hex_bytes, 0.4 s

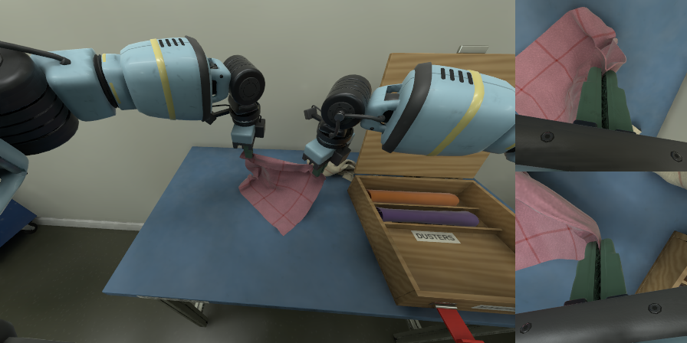R 167 315 353, 5 97 22, 80 -18 57, 2. L -25 294 410, 2 97 22, 16 -22 96, 2. Base. Head 5 42. Camera 452, 0 67 74, 100 0 0

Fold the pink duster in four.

90788F6C376A8B54C1FFF89B8766E271381A7B7F68800800800800800
